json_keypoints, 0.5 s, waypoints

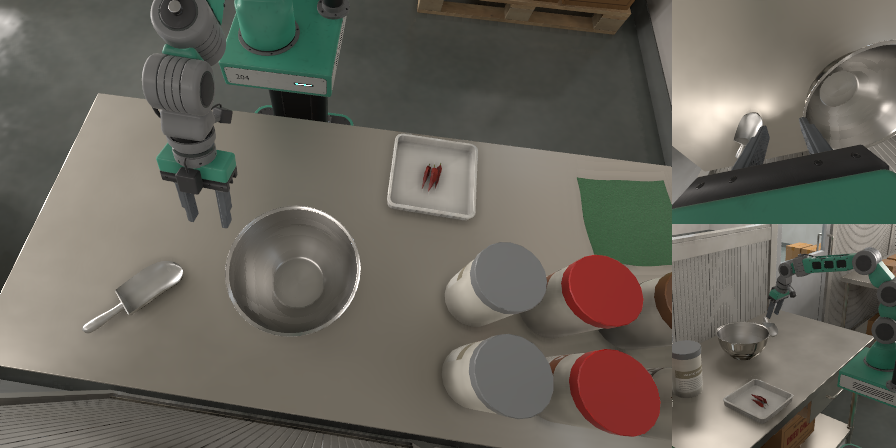R 634 26 185, 33 -4 -94, 4 100 -3, 53. Camera 884 292 836, -38 -5 -92, -15 99 1
{"arm": {"points": [594.3, 30.5, 297.7, 632.4, -10.7, 185.6, 635.5, 62.0, 183.5]}}

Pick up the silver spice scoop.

{"arm": {"points": [675.3, -137.9, 239.2, 710.9, -164.7, 121.5, 750.1, -103.9, 144.0]}}
